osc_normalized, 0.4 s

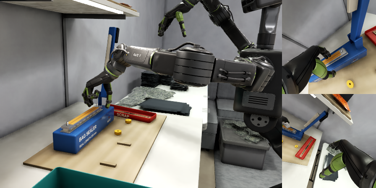R 423 68 405, 0 0 -100, 100 0 0, 96, tips 15 -12 123, 21 106 124, 4 106 125, -13 107 122, -28 104 102. L 569 406 129, 2 -2 -100, -97 -25 -2, 54, tips 15 -12 124, 23 -81 125, 6 -81 125, -10 -40 65, -22 -39 58. Base. Camera 39 1050 385, 46 -85 -25, -87 -48 4

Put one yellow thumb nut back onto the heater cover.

[0.000, 0.000, 0.000, 0.000, 0.000, 0.000, -1.00, 0.000, 0.000, 0.000, 0.000, 0.000, 0.000, 0.000, 0.000, 0.000, 0.000, 0.000, 0.000, 0.000, 0.000, 0.000, -0.165, -0.527, -0.064, 0.016, 0.003, 0.001, -0.12, 0.000, 0.000, 0.000, 0.000, 0.000, 0.000, 0.000, 0.000, 0.000, 0.000, 0.000, 0.000, 0.000, -0.007, -0.002, 0.000, 0.000, 0.000]
